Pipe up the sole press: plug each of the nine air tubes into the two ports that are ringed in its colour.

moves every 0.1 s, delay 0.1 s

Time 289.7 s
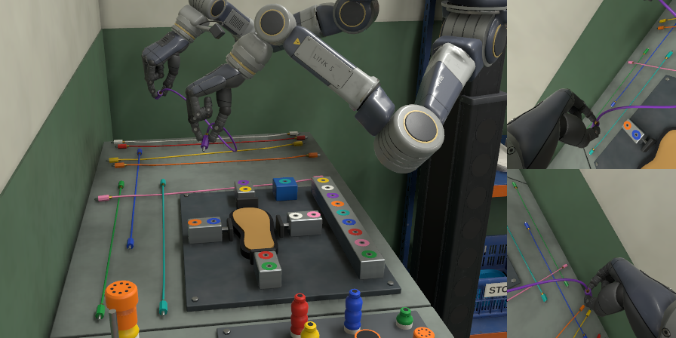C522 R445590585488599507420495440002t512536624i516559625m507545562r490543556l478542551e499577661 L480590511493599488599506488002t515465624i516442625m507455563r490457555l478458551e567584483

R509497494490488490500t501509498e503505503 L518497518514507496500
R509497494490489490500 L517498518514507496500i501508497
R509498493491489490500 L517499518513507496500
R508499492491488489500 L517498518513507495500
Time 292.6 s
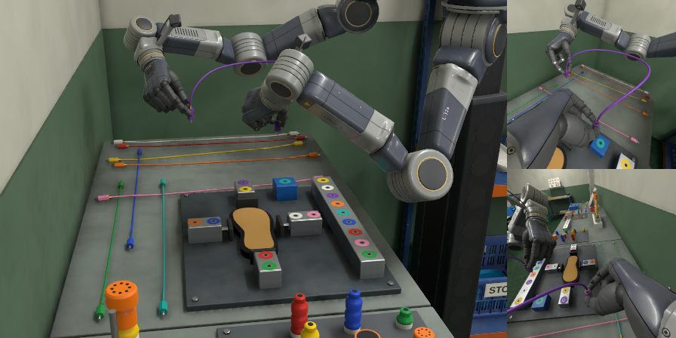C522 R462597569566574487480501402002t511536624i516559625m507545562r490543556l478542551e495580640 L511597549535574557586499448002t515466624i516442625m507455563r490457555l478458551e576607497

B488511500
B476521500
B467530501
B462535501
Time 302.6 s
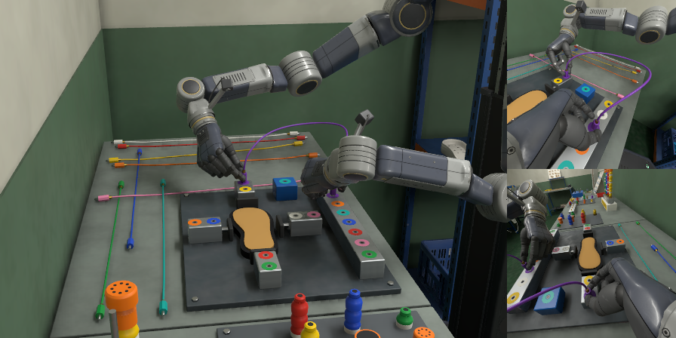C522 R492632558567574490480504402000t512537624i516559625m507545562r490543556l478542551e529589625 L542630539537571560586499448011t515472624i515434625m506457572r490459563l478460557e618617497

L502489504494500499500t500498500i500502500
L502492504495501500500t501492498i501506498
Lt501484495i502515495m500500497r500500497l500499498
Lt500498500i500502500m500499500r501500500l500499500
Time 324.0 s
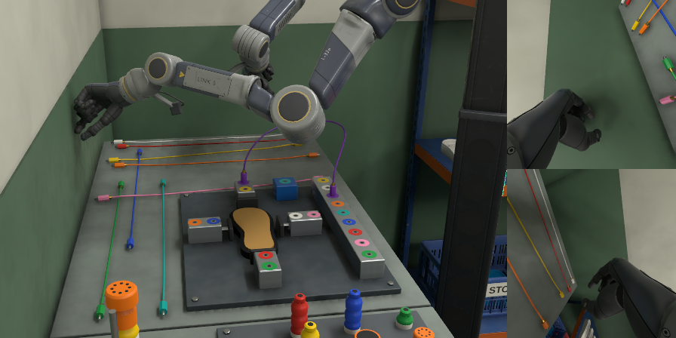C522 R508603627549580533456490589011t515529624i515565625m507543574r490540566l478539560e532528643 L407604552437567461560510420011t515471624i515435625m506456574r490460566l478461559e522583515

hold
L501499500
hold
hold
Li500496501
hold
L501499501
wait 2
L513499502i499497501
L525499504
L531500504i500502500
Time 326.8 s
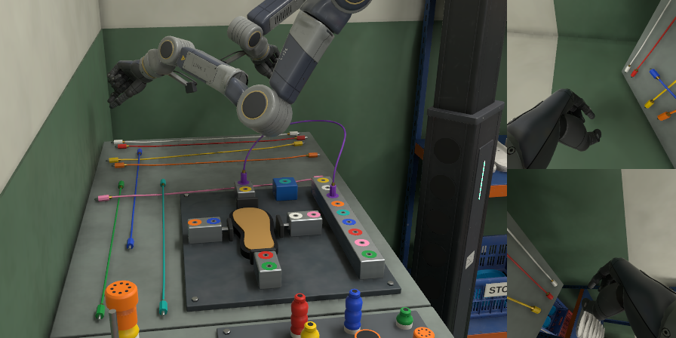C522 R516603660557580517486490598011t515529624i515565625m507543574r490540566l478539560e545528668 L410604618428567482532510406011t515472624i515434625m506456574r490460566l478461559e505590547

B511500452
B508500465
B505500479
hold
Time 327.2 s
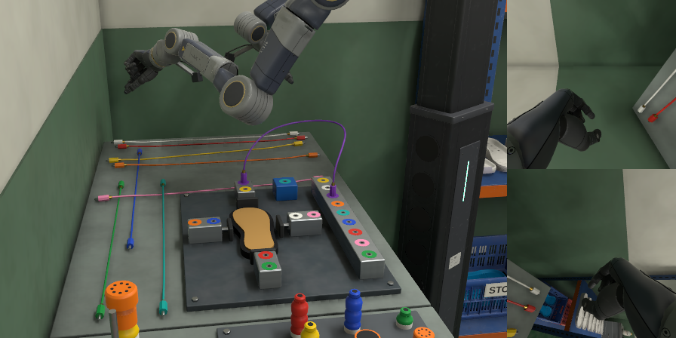C522 R524603675559580508501490600011t515529624i515565625m507543574r490540566l478539560e553528678 L412604649426567493518510402011t515472624i515434625m506456574r490460566l478461559e496590564

hold
hold
hold
hold
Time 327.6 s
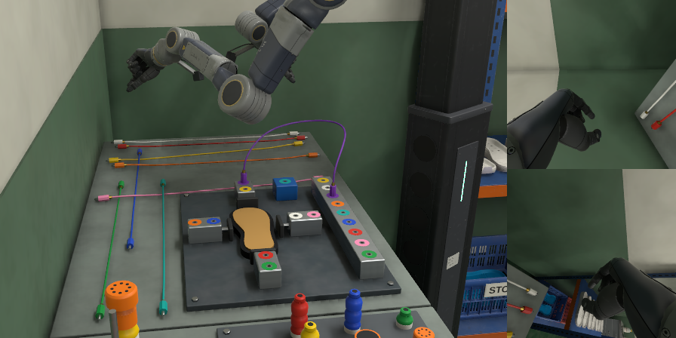C522 R525603675559580507502490599011t515529624i515565625m507543574r490540566l478539560e554528679 L413604651426567494516510402011t515472624i515434625m506456574r490460566l478461559e495590566

R502512501 L485512508
R503526500500501500500 L470525513500500501500
R502538500 L472537511
R502545500e496528487 L483544507
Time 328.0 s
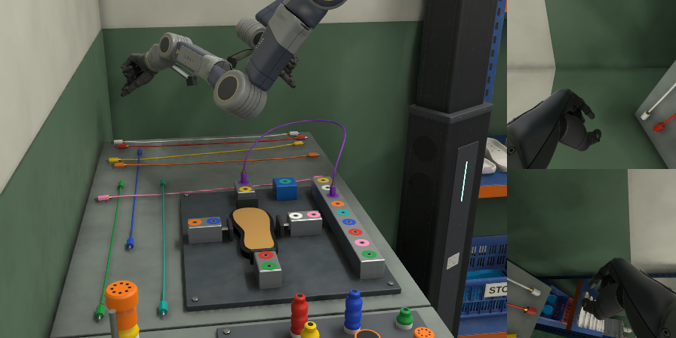C522 R525609676559580507503490599011t515529624i515565625m507543574r490540566l478539560e554532678 L406609654426567494516510402011t515472624i515434625m506456574r490460566l478461559e491587569

R503548499500500501500 L493547503
R503547499 L499546501
R502543500 L502543500
R502536500 L502536500
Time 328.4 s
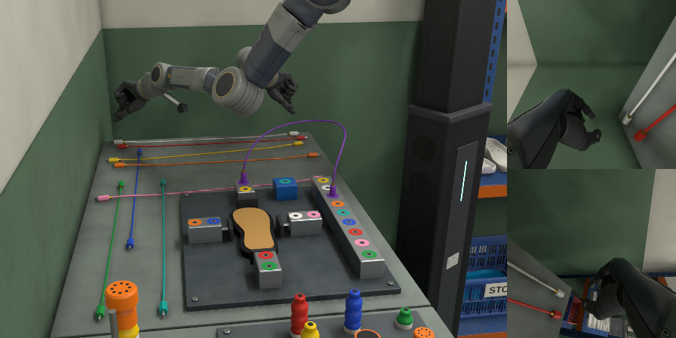C522 R526632676559580506503490599011t515529624i515565625m507543574r490540566l478539560e553549670 L401632656426567494516510402011t515472624i515434625m506456574r490460566l478461559e492588575

R501521500 L502521499
R501507500 L501506499
hold
R502499499 L502498500
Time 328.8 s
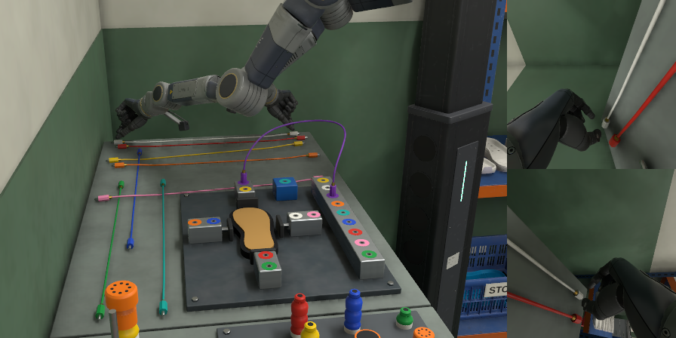C522 R525640676559580506503490599011t515529624i515565625m507543574r490540566l478539560e553553667 L401640656426567494516510402011t515472624i515434625m506456574r490460566l478461559e493589577

hold
hold
hold
R502499499
hold
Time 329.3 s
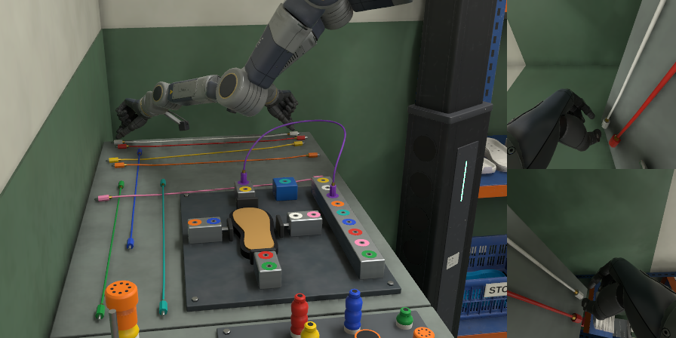C522 R525640676559580506503490599011t515529624i515565625m507543574r490540566l478539560e553553667 L401640656426567494516510402011t515472624i515434625m506456574r490460566l478461559e493589577

hold
hold
R502502500500495500500t500502500i500499500e498497499 L502508500500501500500t501498500i501503500
R502504499500490500500t501509498i501492498m500500499r500500498l501500499 L503517501t501494499i501507499m500500498r500500498l501500499
R502504498501488500500t500503500i500498500m499500500r500500499l501500500 L502516500500501500500t500499500i500502500m499500500r500500499l501500500
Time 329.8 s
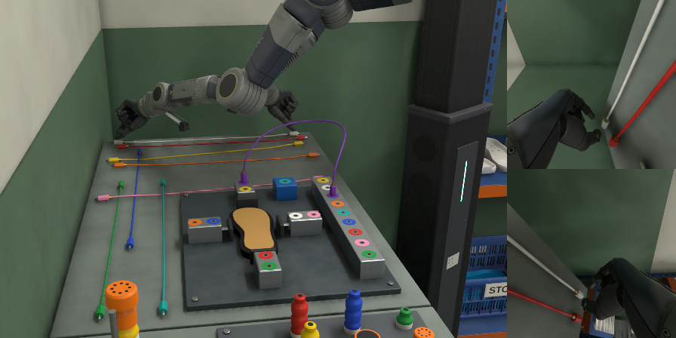C522 R526640676559580508500490600010t515529624i515565625m507543574r490540566l478539560e553552667 L401642656426567495516510402011t515471624i515435625m506456574r490460566l478461559e493589577

R503504498501489500500t501510497i501491497m500500498r500500498l500500498 L502511500t500495499i500505499m500500499r500500499l500500499
R503507499500493500500t500500501i500501500m500500501r500500501l500500501 L502505500t500502501i499498501m500500501r500500501l500500501
R502510500t500496501i500503501m500500501 Lm500500501
R500511500i499506502 Lt504503501
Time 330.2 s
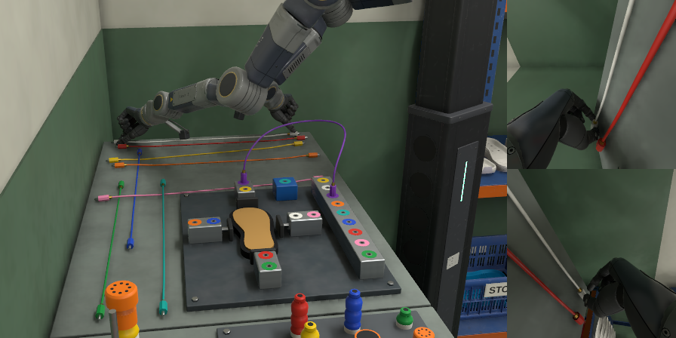C522 R526643675557580517485489598000t515537623i516557623m507543573r490540565l479539558e553552668 L401646656425566496515510402004t512467623i516439625m506456573r490460565l479461559e493589580

R500509500 Lt505503501i500499500
R501505500 Lt506503501
Rt503498501 Lt507504501
R503504500t504497501
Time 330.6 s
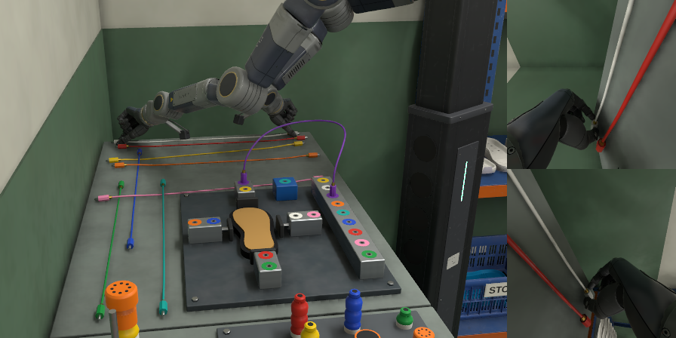C522 R526646675557580517485489598006t512532624i515563625m506544574r490540566l479539560e553555666 L401646657425566496515510402006t512468624i515437626m506456574r490460566l479461560e493589580

Rt505497501 Lt508504502
Rt504503501i500497501 Lt505499501i500505500
Rt504504501 Lt503497501i500506500
Ri501495500 Lt503495500i501506500
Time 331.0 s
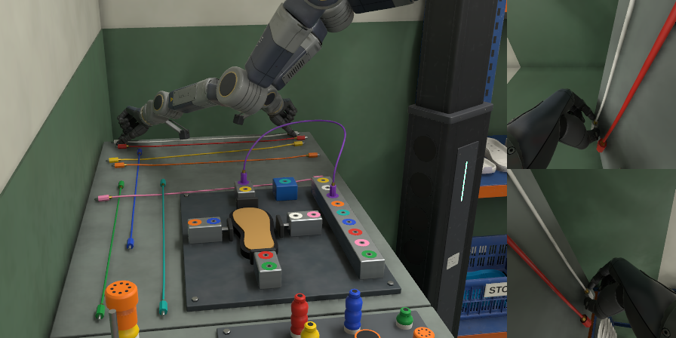C522 R525646675557580517485490598006t511532624i515563625m506543574r490540566l479539560e553555666 L401646657425566496515510402006t513468624i515438626m506456574r490460566l479461560e493589580

Rt504505500i501493499 Lt503497500
Rt505504499i501493498l500500499 L501503499t504494498i502508497m500500499r500500499l500500499
Rt505510497i502488496m500500498r500500498l500500498 Lt504487496i502514495m500500497r500500497l500500497
Rt506516494i503483493m500500497r500500497l501500497 Lt505483494i503518493l501500497
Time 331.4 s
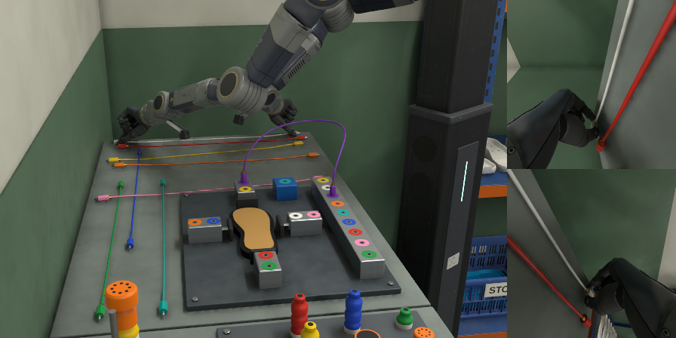C522 R526646675557580517485489598002t511535625i516560626m506543574r490540566l479539560e553555666 L401646657425566496515510402003t512466625i516441626m506456574r490460566l479461560e493589580

R503503499t506518494i503483494m500500497 Lm500500497r500500497
Ri503483494m500500497r500500497l501501497 Lt505483494i503518493m500500497r500500497l501499497
R503502499m500500497r500500497 L502502499m500500497
R502501499m500500497l500500498 L501500499m500500497r500500497
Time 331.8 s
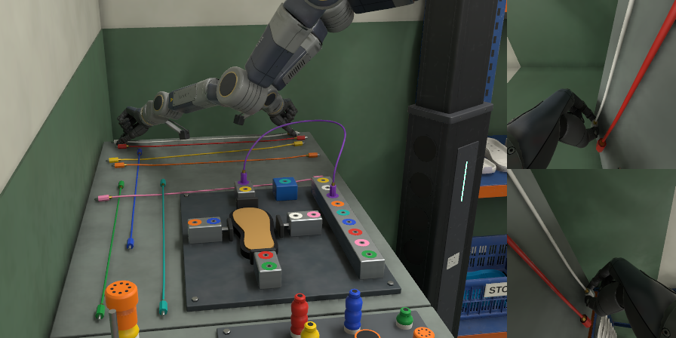C522 R526646676557580518485489598000t511536624i516558626m506544571r490540563l479539557e553555666 L401646657425566496515510402001t512465624i516442626m506456570r490460562l479461556e493589580

R502499499m500500497r500500497l500500498 L501499499m500500497r500500497l500500498
R502497499 L502496499500500500500
R501491499m500500497r500501497l500501498 L503491499m500500497r500499497l500500498
R500485499t503512496i501488496m500500497l500501498 L504485499t503488497i502513496m500500497l500499498
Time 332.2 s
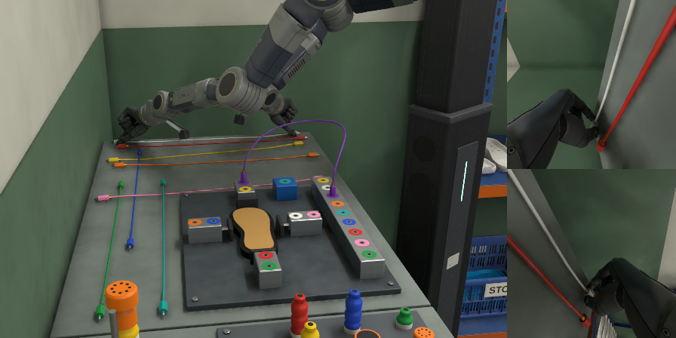C522 R526645675557580517485490598000t512536624i516558626m506544568r490540559l479540554e553554666 L401646657426567496515510402001t513465624i516442626m506456567r490460559l479460553e493589579

R499481499t503508498i501493498m500500497r500501498e497486505 L505479500t502493498i501508497
R498480499m500501498r500501499e497485504 L505478500m500499498r499499499
R499486500l500501499 L504486500r499498499l500499500
Rt501509497r499502499 L502495500t502491498i501508498
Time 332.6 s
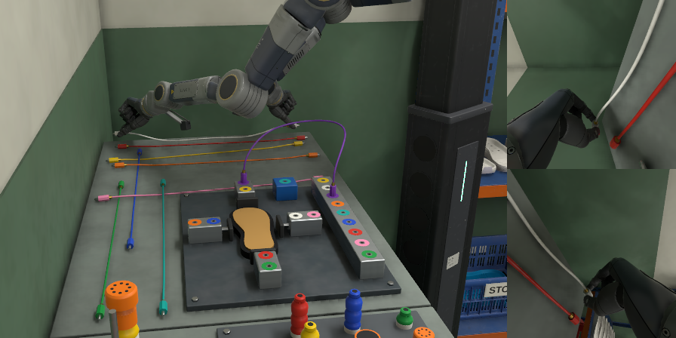C522 R525638675557580517485489598002t513535624i516559626m507544564r490541557l478541552e552549669 L403638657425566496515510402003t513466624i516442625m506455564r490459557l479459551e493589575

hold
R501500500
hold
hold
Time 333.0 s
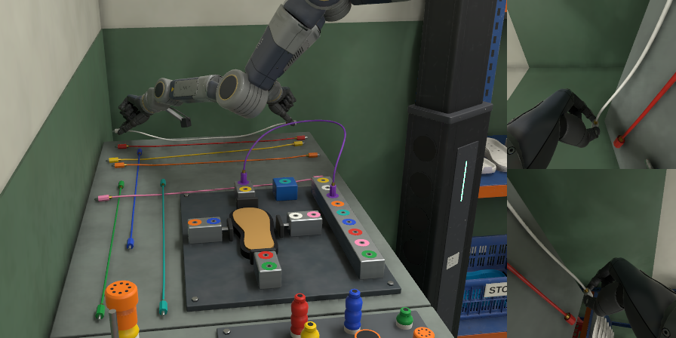C522 R525637675557580517485490598002t513535624i516559626m507545564r490543556l478542551e552548669 L403637657426567496515510402003t514466625i516442626m506455563r490457556l478458551e493589575

R501478499 L502477500
R501456499i501491497 L502455499t501490497i502510497
R501447499t502511497i501489496m500500499e501463516 L503447498t501489497i502511496
R501448497t502513496i502488495e501464511 L505448496t501490497i502510497
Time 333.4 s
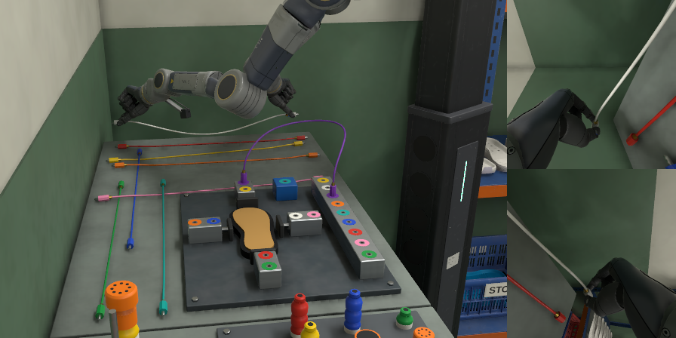C522 R524628675557580517485490598002t513535624i516559626m507545564r490543556l478542551e552542673 L403628657425567496515510402003t514466625i516442626m506455563r490457556l478458551e492588572

R495451497500497502500t502515495i502486495e502465509 L509450493500500497500
R488455497499492505500t502517494i502485494e504467507 L511454490501501495500t501489496i501510496e493494495
R483465498498488507500t502515495i501487495r500500499e505471507 L512464490501502492500t501487496i501513495e489488488
R479475499497486508500t502510497i501492497 L513474490500502491500t502485495i502515494e486485487
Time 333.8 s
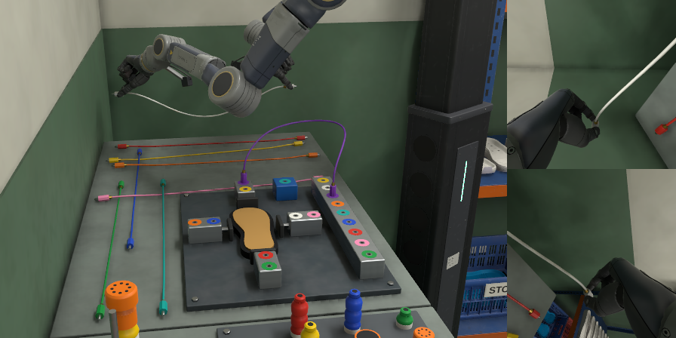C522 R521606674552583520480489597001t512535624i516558625m507545563r490543556l478542551e553526678 L406607654428569497514510402003t514466624i516442626m506455563r490457556l478458551e490586568

R478482498496485509500 L513481489500502491500t502483495i503516494l500500499
R478485497496485509500 L514486490501502490500t502485495i502514495m500500499
R479489496496485509500 L514487490501502490500t501490497i501509497
R479491495495485509500 L514489490500502490500
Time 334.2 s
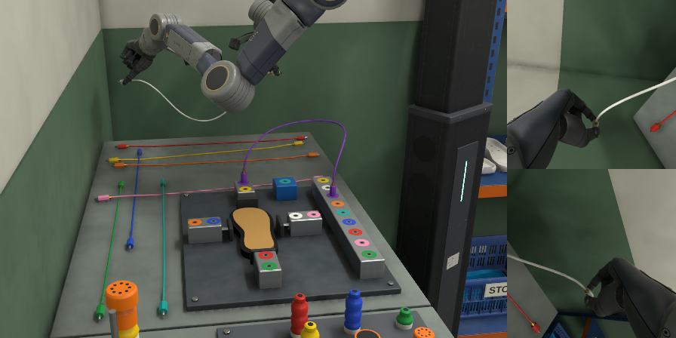C522 R511598673536590525460491591002t512535624i516559625m507545563r490543556l478542551e556517680 L412598650438579500513510401002t513466624i516443626m506455563r490457556l478458551e486582562

R479492492494485509500e507490507 L513491489500502490500
R480492490494485508500e506490505 L514491489500502490500
R481493489494485508500 L514492489500502490500
R482494487493485508500 L514493488500501490500
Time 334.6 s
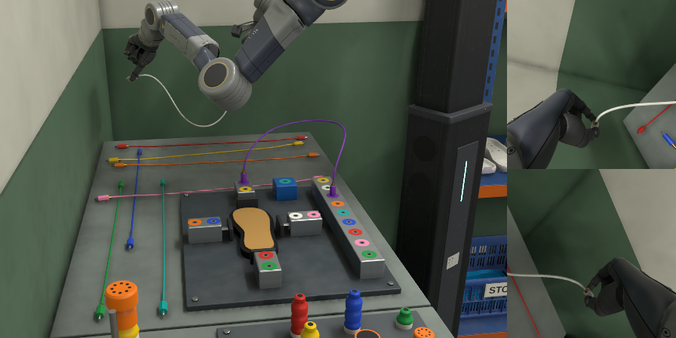C522 R500594670519595524441492580002t512535624i516559625m507545563r490543556l478542551e559513683 L418595645451587502511508401003t513466624i516442626m506455562r490457556l478458551e485580560

R483495485492485507500t502511497i502490497 L515494489500502490500
R484495484492485506500t502510497 L515495489500502490500
R486496483492485506500i502491497e507499508 L515495488500502490500
R487497482492485506500 L516495488500502490500
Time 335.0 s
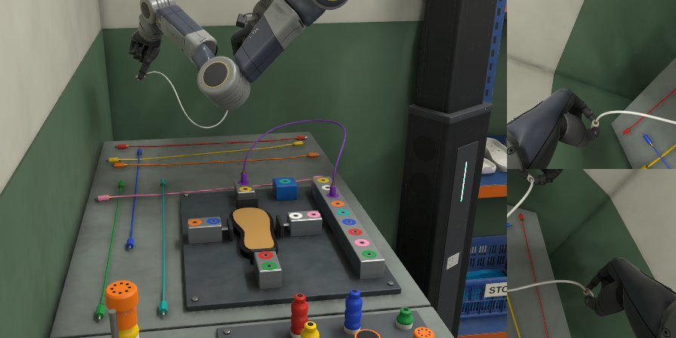C522 R491592663505599515425494566001t512535624i516559625m507545563r490543556l478542551e562512687 L425593641465593504509507401003t513466624i516442626m506455562r490457556l478458551e484579557

R488496481492485506500t502512497i501489497 L516496488500502491500
R490497479491485505500t502510497i501491497 L515496488500502491500
R492497479491485504500 L516497488499502490500e498496494
R493497479490485504500 L516497488499502490500e498495494
